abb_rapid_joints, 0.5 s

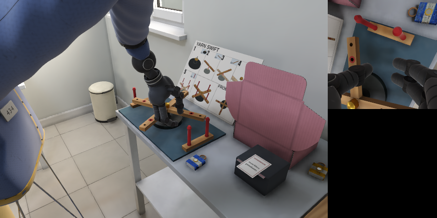R joints 128 22 -121 128 -57 -6 -24, 679 -11 121, 40 10 -91, -73 -57 -39, 34, tips 0 -29 176, 15 28 178, -15 27 178. Torso joints 519. Base. Camera 462 -778 617, 19 84 -50, 97 -25 -4
MoveAbsJ [127.9,22.2,-120.6,127.7,-56.6,-5.7,-24.4], vmax, fine, tool0;
g_MoveTo 34.0;
Set_thumb [0.0,-28.9,176.4];
Set_index [15.2,27.6,177.8];
Set_middle [-15.2,27.5,177.8];
Set_torso [518.8];
Set_base [0.0,0.0,0.0];

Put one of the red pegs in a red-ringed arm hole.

MoveAbsJ [128.9,24.2,-123.2,130.9,-55.2,-11.4,-41.0], vmax, fine, tool0;
g_MoveTo 33.8;
Set_thumb [0.0,-28.5,176.2];
Set_index [15.2,27.8,177.8];
Set_middle [-15.2,27.7,177.8];
